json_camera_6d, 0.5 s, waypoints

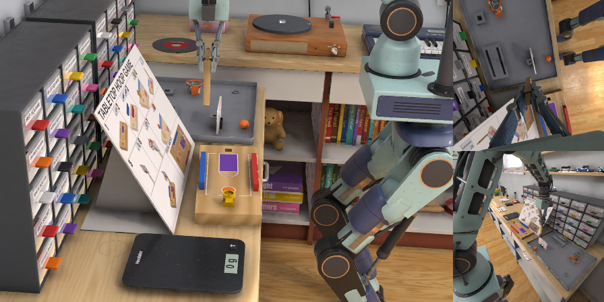R -48 -219 1744, -4 88 47, 100 5 0, 15. Base. Camera 795, 4 -89 -45
{"arm": {"position": [-0.048, -0.219, 1.744], "rotation": [0.025, -0.470, 0.883, 0.999, 0.048, -0.003], "gripper": 0.015}, "base": [0.000, 0.000, 0.000]}

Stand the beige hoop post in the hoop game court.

{"arm": {"position": [0.006, -0.134, 1.648], "rotation": [0.011, -0.468, 0.884, 0.999, 0.038, 0.008], "gripper": 0.000}, "base": [0.000, 0.000, 0.000]}
